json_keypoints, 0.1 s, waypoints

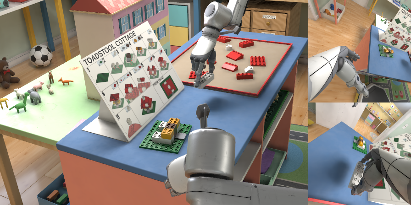R 484 -333 92, -1 -2 -100, 69 72 -2, 61, tips 10 -1 134, 17 104 136, 7 49 68, -11 47 60. L 603 298 176, -53 -62 -57, -83 25 50, 104, tips 9 10 133, 25 -112 135, 6 -113 135, -11 -113 131. Base. Camera 719 974 716, -3 -88 -48, -100 7 -7
{"right": {"points": [484.6, -330.6, 211.7, 455.8, -362.3, 92.5, 511.7, -303.6, 91.0], "thumb": [10.2, -0.8, 134.1], "index": [16.9, 104.3, 136.1], "middle": [6.7, 48.6, 67.7], "ring": [-10.8, 47.0, 60.4]}, "left": {"points": [666.9, 373.4, 244.6, 551.8, 313.8, 207.0, 654.3, 283.2, 145.0], "thumb": [8.8, 9.9, 133.1], "index": [24.9, -112.4, 134.9], "middle": [6.5, -112.6, 135.3], "ring": [-11.4, -113.1, 131.3]}, "base": [0.0, 0.0, 0.000]}

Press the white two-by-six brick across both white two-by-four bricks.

{"right": {"points": [556.0, -246.5, 211.7, 534.9, -272.7, 91.8, 576.6, -221.3, 91.6], "thumb": [13.1, 34.1, 133.1], "index": [17.9, 71.7, 136.8], "middle": [6.7, 47.9, 68.4], "ring": [-10.7, 46.6, 60.4]}, "left": {"points": [666.9, 373.3, 244.7, 551.7, 313.6, 207.2, 654.2, 283.0, 145.1]}}
